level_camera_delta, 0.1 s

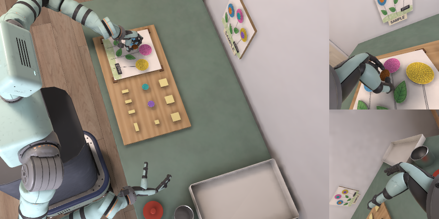R 91 1264 271, 41 -5 91, 85 38 -36, 81, tips 13 -10 103, 18 89 104, 3 90 105. L -1 1411 863, 25 93 -26, -73 0 -69, 14, tips 14 -19 91, 15 -56 92, 5 -37 58. Base. Camera 1465, 9 92 37, 100 -9 0

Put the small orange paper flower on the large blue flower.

R500500500500500500500 L491505530501500501499t500500499i501502499m500500500 B500500500
